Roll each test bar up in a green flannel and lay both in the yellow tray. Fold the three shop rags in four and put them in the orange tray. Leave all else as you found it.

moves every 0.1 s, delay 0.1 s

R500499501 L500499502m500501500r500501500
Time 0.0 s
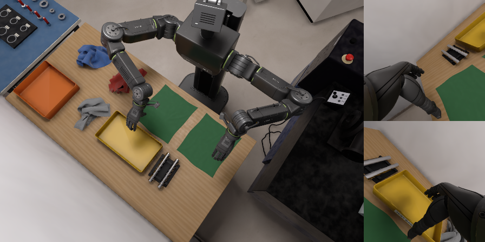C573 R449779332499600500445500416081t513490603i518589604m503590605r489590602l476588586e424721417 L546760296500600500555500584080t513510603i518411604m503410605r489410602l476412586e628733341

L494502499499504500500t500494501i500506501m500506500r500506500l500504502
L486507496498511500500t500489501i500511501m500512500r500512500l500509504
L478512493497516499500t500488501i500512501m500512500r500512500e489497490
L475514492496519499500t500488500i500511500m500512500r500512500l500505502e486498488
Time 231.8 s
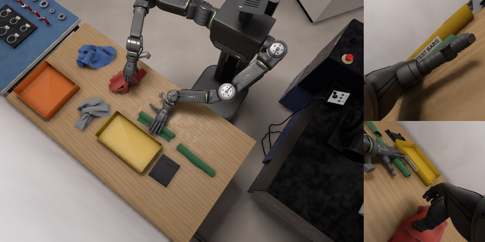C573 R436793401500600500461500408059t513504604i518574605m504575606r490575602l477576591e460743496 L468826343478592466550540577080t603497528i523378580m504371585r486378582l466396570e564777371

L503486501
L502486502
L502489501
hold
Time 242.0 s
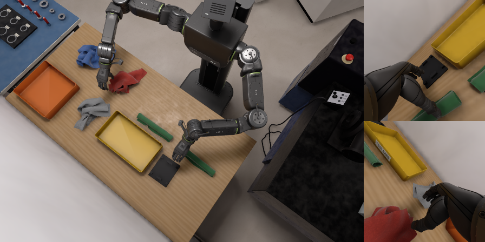C573 R395793391500600500461500408059t513504604i518574605m504575606r490575602l477576591e419743486 L494796297500600500562500578080t513511603i518412605m504410605r489410602l477413586e584760328

B532470500
B524477500
B514486500
hold
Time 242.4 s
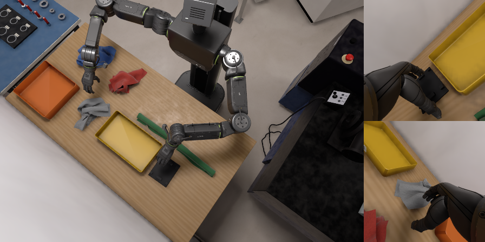C573 R381793388500600500461500408059t513504604i518574605m504575606r490575602l477576591e406743483 L480796293500600500562500578080t513511603i518412605m504410605r489410602l477413586e571760325

hold
hold
hold
hold
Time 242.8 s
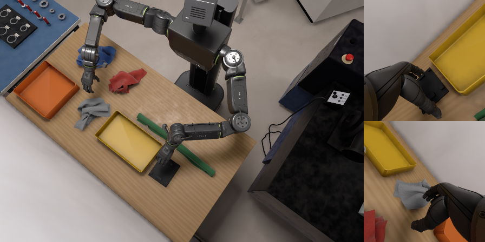C573 R381793388499600500461500408059t513504604i518574605m504575606r490575602l477576591e405743483 L480796293500600500562500578080t513511603i518412605m504410605r489410602l477413586e569760325

hold
hold
hold
R516499493500502500500t500504500i500496500m500496500r500496500l500496500 L516503499t500496501i500504501m499504500r500504500l500503502
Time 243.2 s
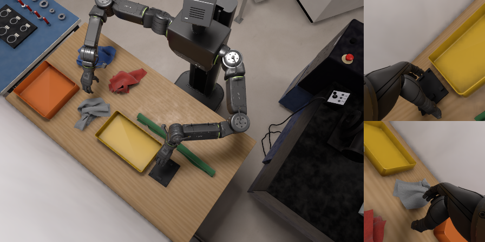C573 R381793388500600500461500408059t513504604i518574605m504575606r490575602l477576591e405743483 L480796293500600500562500578080t513511603i518412605m504410605r489410602l477413586e569760324

R530500484500504500500t500506500i500495500m500495500r500494500l500495500 L529507497t500491501i500510501m499510500r500510500l500507504
R542499478500505500500i500495500m500495500l500496500 L540510496t500489501i500511500m500512500r500512500l500509505
R546498477500506500500t500504500m500499500l500500499 L543510495t500487500m500512500r500512500l500510504
R546499477500506500500t501514499i500493500m500496499l499502498 L543510495t500488500i500508499m500512500r500512500l500510502
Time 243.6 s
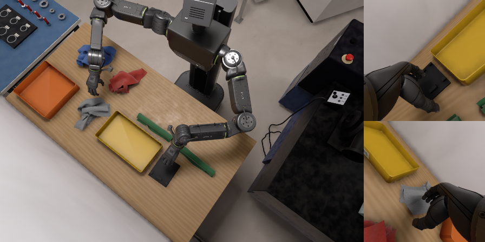C573 R392793381500600501455500410048t513509604i518569605m504570606r490570602l478568593e403741478 L491799292500600499562501578063t513499605i518424605m503422605r489423602l477423591e580761326

R545500478499506500500t500504500i500498500m500498500 L543510496t500495500i500502500m500502500r500506500l500504501
R544500477499506500500t500498500i500501500m500499500e496486466 L542510496t500482499i500511500m500506500r500504500l500502499
R544499477499506500500e497485463 L543510496t500497500i500504500m500503500
R545499477500506500500l500501500e499484457 L542510495t500489499i500506500m500505500
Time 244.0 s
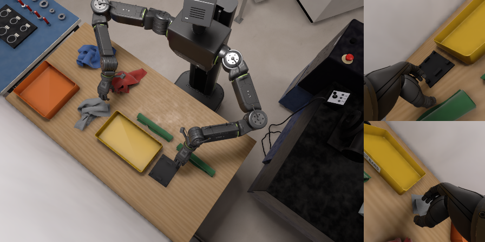C573 R408793373499600500449500414044t513512604i518568605m504569605r490569602l477570591e402737467 L506802290500600499562501578040t513485604i518433605m503430605r489430602l477430592e594761330

R545500478500506500500 L543511495t500505500i500498500m500501500
R545500478500506500500 L542510496
R542500479500505500500 L540510496i500498500
R530500486500503499500 L528506498
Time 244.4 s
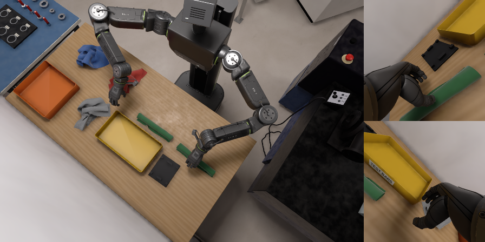C573 R423793365499600500443500418046t513510604i518569605m504569605r490569602l477571592e403733451 L520806289500600499562501578045t513489604i518431605m503431605r489430602l477430591e605760335

hold
R504499499 L504500501500501500500
hold
L500499501
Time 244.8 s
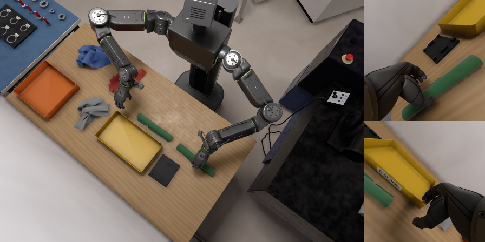C573 R427793363500600500442500419046t513510604i518569605m504569605r490569602l477571592e403732447 L524807288500600500563500578045t513489604i518431605m503431605r489430602l477429591e608759337

hold
hold
hold
R499500501 L499499502
hold
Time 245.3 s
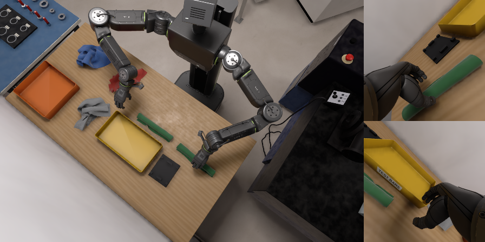C573 R427793363500600500442500419046t513510604i518569605m504569605r490569602l477571592e403732447 L524807288500600500563500578045t513489604i518431605m503431605r489430602l477429591e608759337

R499500502
L500499501
hold
hold
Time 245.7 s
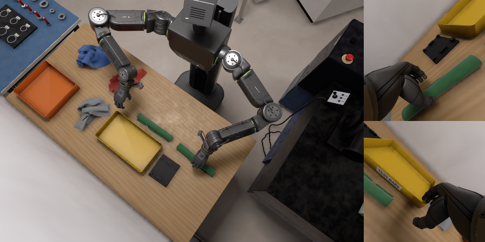C573 R427793364500600500442500419046t513510604i518569605m504569605r490569602l477571592e403732448 L524807288500600500563500578045t513489604i518431605m503431605r489430602l477429591e608759337

L500505501
L499512502
L499517502
L499518502
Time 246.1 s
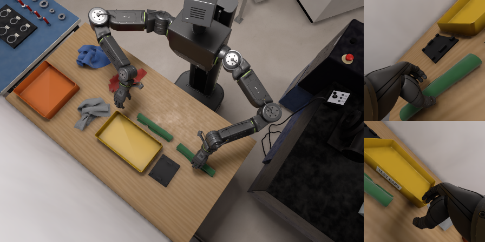C573 R426793364500600500442500419046t513510604i518569605m504569605r490569602l477571592e403732448 L523811288500600500563500578045t513489604i518431605m503431605r489430602l477429591e607760337

L499518502
L499517502
L500512502
hold
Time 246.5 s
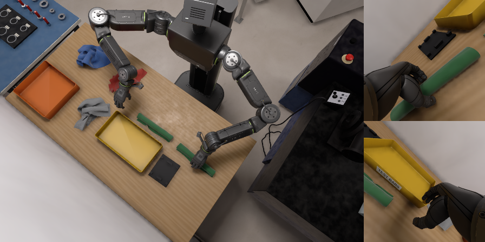C573 R427793363500600500442500419046t513510604i518569605m504569605r490569602l477571592e403732448 L523816289500600500563500578045t513489604i518431605m503431605r489430602l477429591e607762337

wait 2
L500499501
hold
Lt500495500i500505500m500505500r500505500l500506500
hold
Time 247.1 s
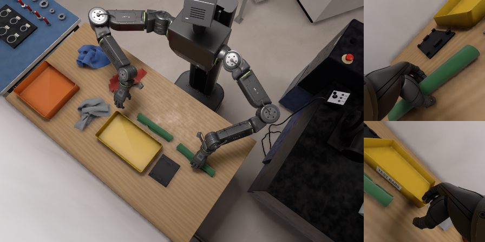C573 R426793363500600500442500419046t513510604i518569605m504569605r490569602l477571592e403732448 L523817289500600500563500578044t513489604i518432605m503432605r489431602l477431591e607763337

Lt500495500i500505500m500505500r500505500l500506500
Lt500496500i500505500m500505500r500505500l500506500
Lt500496500i500505500m500505500r500505500l500506500
Lt500496500i500505500m500505500r500505500l500505500
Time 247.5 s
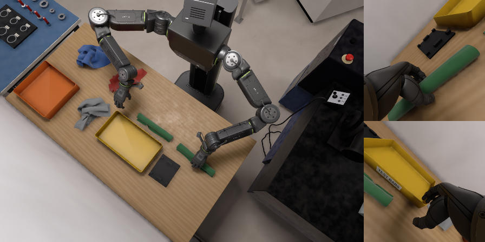C573 R427793363500600500442500419046t513510604i518569605m504569605r490569602l477571592e403732448 L523817289500600500563500578031t513483604i518439605m503439605r489438602l477439591e607763337

Lt500496500i500505500m500505500r500505500l500505500
Lt500496500i500506500m500506500r500505500l500505500
Lt500496500i500506500m500506500r500505500l500505500
Lt500494500i500507500m500506500r500506500l500505500
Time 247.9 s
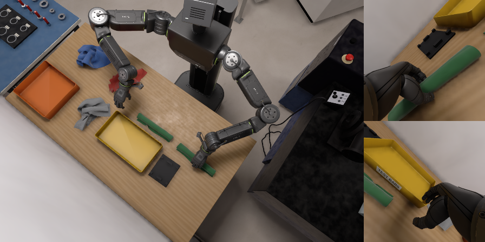C573 R426793363500600500442500419046t513510604i518569605m504569605r490569602l477571592e403732448 L523817289500600500563500578027t513482605i518442606m503442606r489442602l477445592e607763337

Lt500498499i500508499m500507499r500506500l500505500
Li500509499m500508499r500507499l500505500
Li500504499m500508499r501507499l500505500
Lt499496500m500507499r501507499l500505500
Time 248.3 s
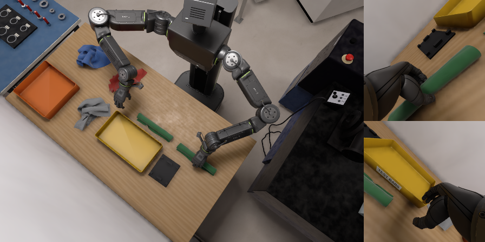C573 R426793363500600500442500419046t513510604i518569605m504569605r490569602l477571592e403732448 L523817289500600500563500578026t514486605i518447606m503447606r489448603l476451592e607763337

Lt499496500r500506500l500505500
Lt500481496i499511497m501506497r500507499l501502500
Lt502465489i499518493m501510495r500507499
Lt504455481i499524489m501513493r501508497
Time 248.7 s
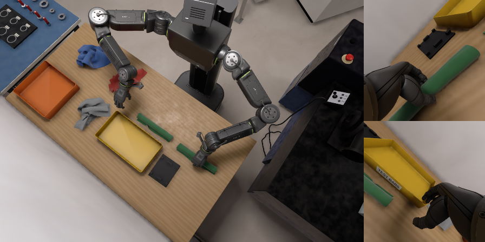C573 R426793364500600500442500419046t513510604i518569605m504569605r490569602l477571592e403732448 L523817289500600500563500578025t514487605i518449606m503450606r489451603l477455592e607763337

Lr502509496l500501500
hold
Lt503455480i499526489m501515493l500502500
Lr501507497l500502500
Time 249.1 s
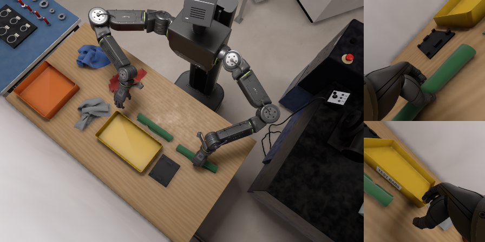C573 R427793364500600500442500419046t513510604i518569605m504569605r490569602l477571592e403732448 L523817289500600500563500578023t516485605i517448606m503450606r489452603l477456592e607763337

Lt502455480i499527488l500502500
Lt502454480i498528488m501516493l500502500
L500499501l500502500
L500494501t502454479i498528487e498495498
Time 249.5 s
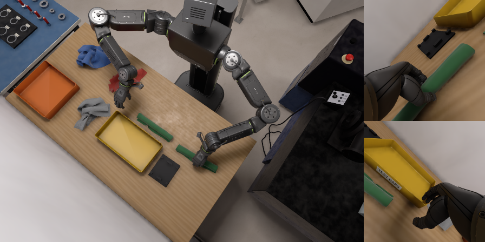C573 R427793363500600500442500419046t513510604i518569605m504569605r490569602l477571592e403732448 L523817289500600500563500578023t517486605i518449607m507450607r489452603l477458592e607763337

L500488501t501453479i498528487m497517493l500502500
R500499501 L500483501
L499478501m496517492
L498473502i497529487
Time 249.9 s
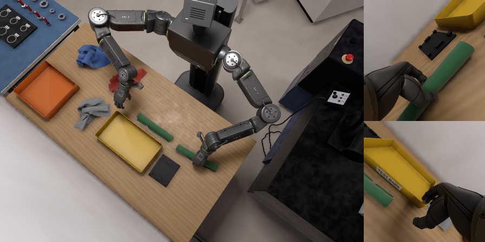C573 R426793363500600501442500419046t513510604i518569605m504569605r490569602l477571592e403732448 L523813289500600500563500578023t518486605i518449607m507450608r490454602l477460592e607760337

L496467502i497530486m497518491
L495464502t500453478
L494464502i497531486
L494465502t500452478
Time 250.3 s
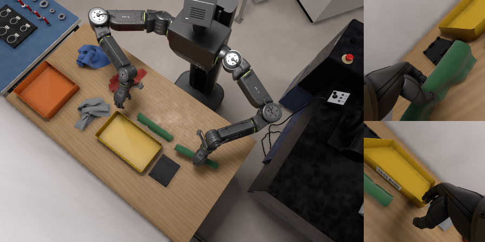C573 R426793363500600500442500419046t513510604i518569605m504569605r490569602l477571592e403732448 L522802289500600500563500578023t518485605i518448608m504451608r490454602l477460592e607758336

L495467502m500519491
L497476502i497532486
hold
L500494502t500451478i497532485m501520490
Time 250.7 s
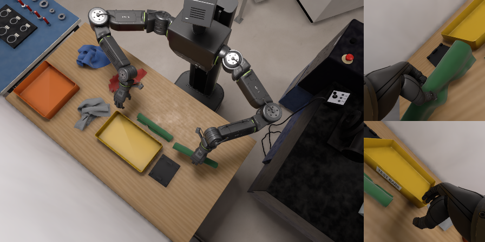C573 R426793363500600500442500419046t513510604i518569605m504569605r490569602l477571592e403732448 L520795289500600500563500578023t518485605i518448608m503451608r490455602l477460592e606756335

Li497532485
Lt501450477
Li497532485
Lm502519490
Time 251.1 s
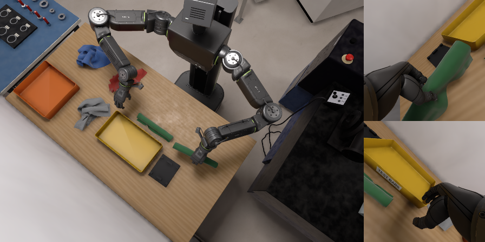C573 R427793363500600500442500419046t513510604i518569605m504569605r490569602l477571592e403732448 L520795289500600500563500578023t519486605i518449608m503452608r490457601l477460592e606756335

hold
Lr500502499
Lm502519490
hold
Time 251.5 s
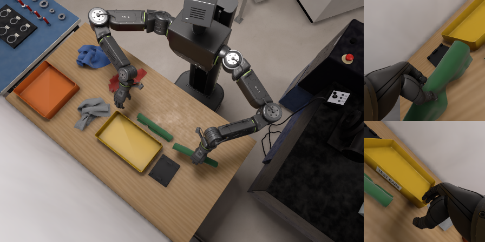C573 R427793363500600500442500419046t513510604i518569605m504569605r490569602l477571592e403732448 L520795289500600500563500578022t519486606i518449608m503452608r490457601l477460592e606756335

hold
hold
hold
L485495504500501500500
L471494507500502500500
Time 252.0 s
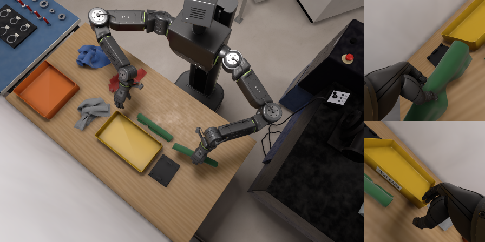C573 R427793363500600500442500419046t513510604i518569605m504569605r490569602l477571592e403732448 L520794289500600500563500578022t519486606i518449608m503452608r490458601l477460592e605756335

L461493509500503500500
L458493509500503500500
L458492510500504500500e464500485
L459492510500504500500
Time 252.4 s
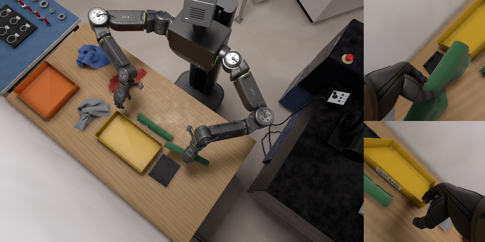C573 R426793363500600500442500419046t513510604i518569605m504569605r490569602l477571592e403732448 L505793292500600500566500575022t519486606i518449608m503452608r490458601l477460592e594758329

L459492510500504500500
L459493509500504500500
L459493510500504500500
L459493510499504501500
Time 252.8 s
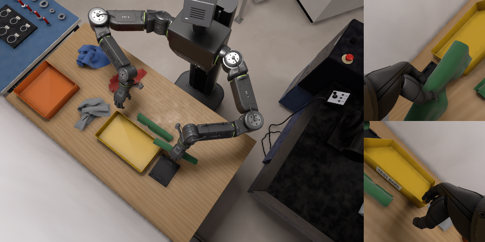C573 R426793363500600500442500419046t513510604i518569605m504569605r490569602l477571592e403732448 L493792294500600500569499572022t519486606i518449608m503452608r490458600l477460592e584758326

L458494511499503501500
L458496512500503501500m502519490
L458497514500503500500e460498498
L458498515e459499500
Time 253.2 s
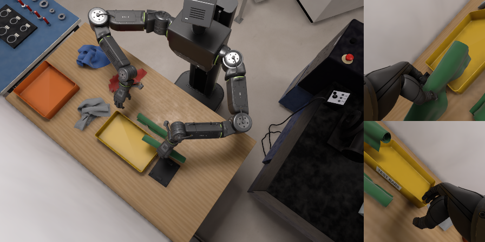C573 R426793363500600500442500419046t513510604i518569605m504569605r490569602l477571592e403732448 L476791298500600500572500569022t520486606i518449608m503452609r490458600l477460592e568758324

L458498515499502500500e460499502
L457498514500503501500e460500504
L457497514500503501500e459499506
L458497514500503501500e458496507
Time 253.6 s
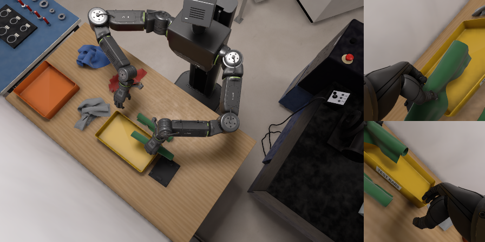C573 R426793363500600500442500419046t513510604i518569605m504569605r490569602l477571592e403732448 L463792302500600500574500567022t520486606i518449608m503452609r490458600l477460592e557758325

L458498514t499449477
L459498514499502500500
L458497514499503500500
L459498514t499449476i496533484m502520489
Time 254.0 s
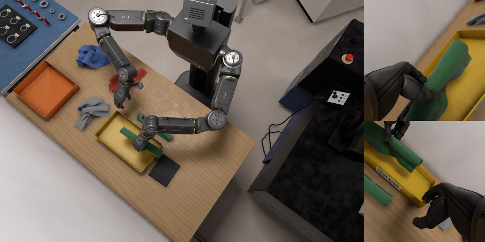C573 R426793363500600500442500419046t513510604i518569605m504569605r490569602l477571592e403732448 L446792307500600500576499565022t520485606i518449608m503452609r490458600l477460592e539757329

L464503514500502501500
L470507513
L475510513
L478510512
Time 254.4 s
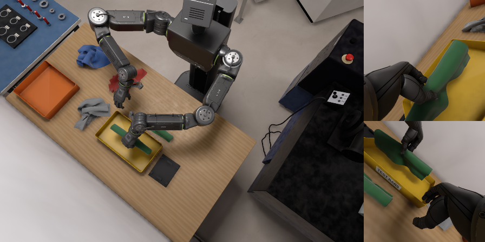C573 R426793364500600500442500419046t513510604i518569605m504569605r490569602l477571592e403732448 L433795311500600501577499563022t520485606i518449608m502453609r490459600l477460592e527758334

L485506508
hold
L499498502
hold
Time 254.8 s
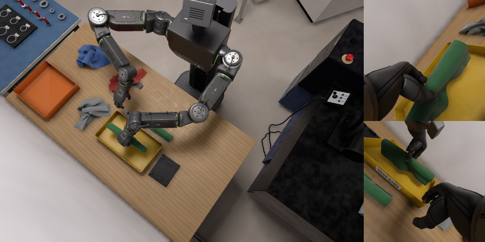C573 R426794364500600500442500419046t513510604i518569605m504569605r490569602l477571592e403732448 L429797313500600500577500563022t520485606i518449608m502453609r490459600l477460592e523759337

hold
hold
hold
hold
L503496501
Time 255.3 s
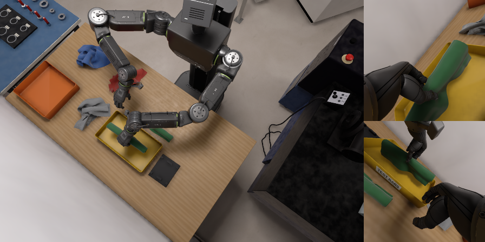C573 R426794364500600500442500419046t513510604i518569605m504569605r490569602l477571592e403732448 L429797313500600500577500563022t520485606i518449608m502453609r490459600l477460592e523759337

hold
hold
hold
hold
L498501494499501498500
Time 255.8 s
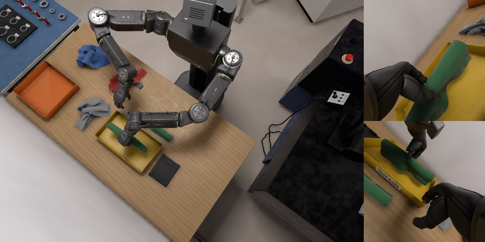C573 R426793364500600500442500419046t513510604i518569605m504569605r490569602l477571592e403732448 L429797313500600500577500563022t520485606i518449608m502453609r490459600l477460592e523759337

L494504487498502497500
L490507482497503496500
L491508483497504496500e474494520
L498514494497503497500e487498510
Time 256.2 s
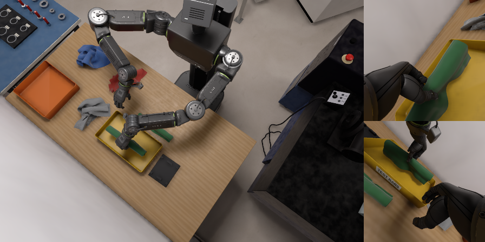C573 R426794363500600500442500419046t513510604i518569605m504569605r490569602l477571592e403732448 L426800307504600498579498561022t521485606i518449608m502453608r490459600l477460592e517758342

L507520507
L514523518
L518522523
L519519524
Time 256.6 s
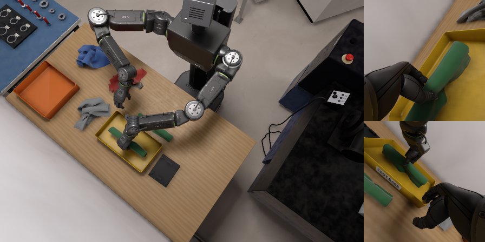C573 R426794363500600500442500419046t513510604i518569605m504569605r490569602l477571592e403732448 L428807310505600496580498560022t521485606i518449608m502453608r490459600l477460592e519760340

L518516523
L515512519
L512509514
L508506509
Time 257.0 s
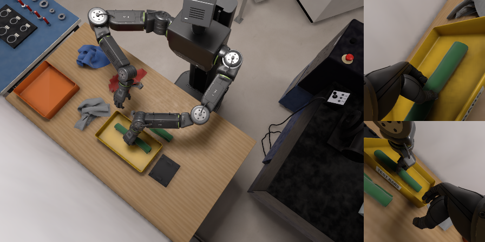C573 R426793364500600500442500419046t513510604i518569605m504569605r490569602l477571592e403732448 L434814318505600495580499560021t521485606i518449608m502453608r490459600l477460592e527765336

L505503505
L504503503
L503504502
hold
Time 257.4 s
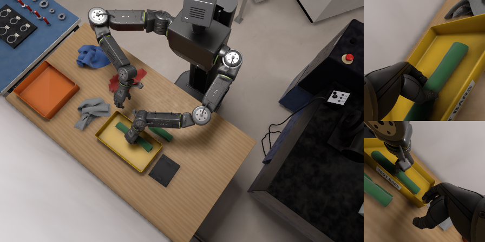C573 R426793364500600500442500419046t513510604i518569605m504569605r490569602l477571592e403732448 L435814319505600495580499560022t521485606i518449608m502453608r490459600l477460592e527766336

hold
hold
hold
hold
hold
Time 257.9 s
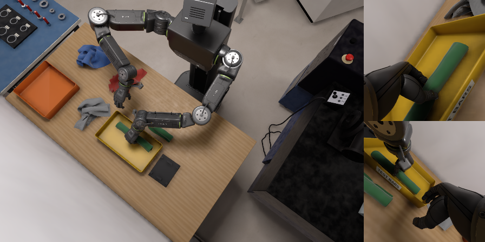C573 R426793364500600500442500419046t513510604i518569605m504569605r490569602l477571592e403732448 L435814319505600496580498560022t521485606i518449608m502453608r490459600l477460592e527766336

hold
L502502501
L502501501
L502500501
L502499501
L502499501
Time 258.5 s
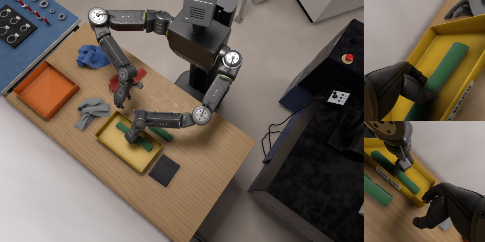C573 R426793364500600500442500419046t513510604i518569605m504569605r490569602l477571592e403732448 L435814319505600496580498560021t521485606i518449608m502453608r490459600l477460592e527766336

L502499501
hold
hold
L502501501t497453480i497529488m502516492r500498501l499498500
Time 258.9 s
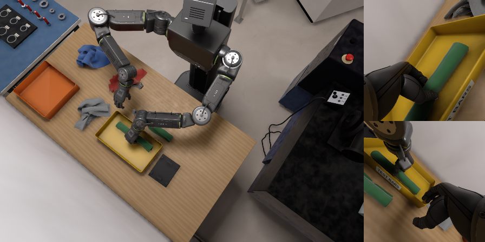C573 R426793364500600500442500419046t513510604i518569605m504569605r490569602l477571592e403732448 L435814319506600496580498560021t521485606i518449608m502453608r490459600l477460592e528766336

Lt495471492i499512495m501501496r499488502l497488502
Lt492495498i500491499m500486497r499478502l498478501
L502501501t492504499i500485499m498482497r500476501l501474499
Lt492507499i499483497m499483497
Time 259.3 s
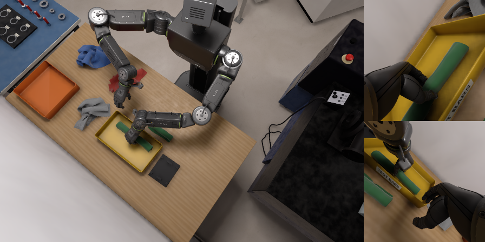C573 R426793364500600500442500419046t513510604i518569605m504569605r490569602l477571592e403732448 L435815319506600496580498560026t518482605i518442608m503445606r489443602l474445594e528766336

Lt494508499i499489497m500490499l502491499
Lt498503500i499497499m500497500r500498500l501496500
Lt501500500i500502500
hold
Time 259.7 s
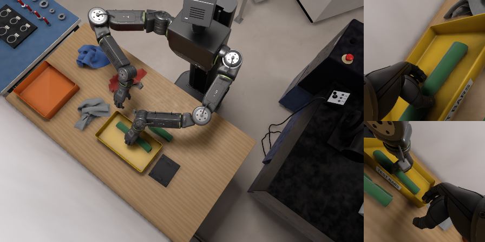C573 R426793364500600500442500419046t513510604i518569605m504569605r490569602l477571592e403732448 L435815319506600496580498560046t511490604i517430605m503432605r490432602l477431592e528766336

L502499501
L502499502
L503499502
L503499503
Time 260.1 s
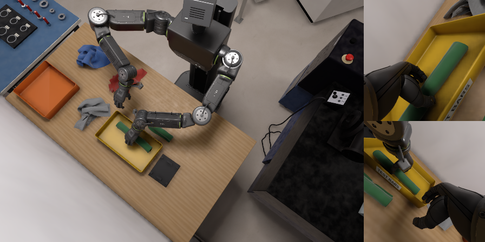C573 R426793364500600500442500419046t513510604i518569605m504569605r490569602l477571592e403732448 L435815320506600496580498560044t513489604i518432605m503432605r489432602l477430592e528766335

L503499503
hold
hold
hold
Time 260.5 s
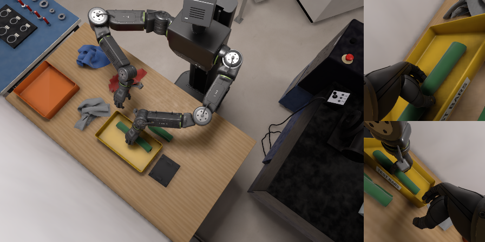C573 R426793364500600500442500419046t513510604i518569605m504569605r490569602l477571592e403732448 L436814320506600496580498560044t513489604i518432605m503432605r489432602l477430592e528766335

L502486501e499490498
L502473501
L501463501
L504463500
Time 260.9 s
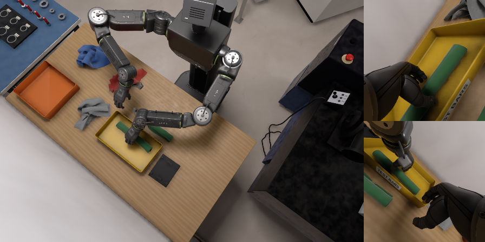C573 R426793364500600500442500419046t513510604i518569605m504569605r490569602l477571592e403732448 L436809320505600496580498560044t513489604i518432605m503432605r489432602l477430592e529762334

R504500500 L520470495501498501500
R507500499 L539478489501496501500e537485481
R510500498 L553485485501495502500e548485478
R511500497 L558487484501494502500e554486480
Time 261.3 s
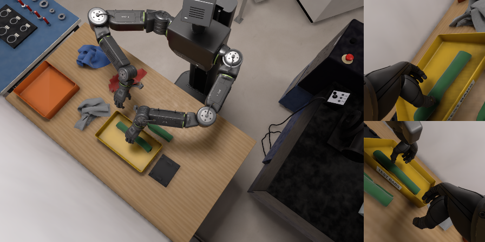C573 R427794364500600500442500419046t513510604i518569605m504569605r490569602l477571592e403732447 L441800319505600496579499561044t513489604i518432605m503432605r489432602l477430592e534758331

R510501498 L559488485502494501500e555486484
R510501498 L558488485502494501500e554484488
R509501498 L558488485502494501500e554486492
R510501498 L558488485502494501500e556488495
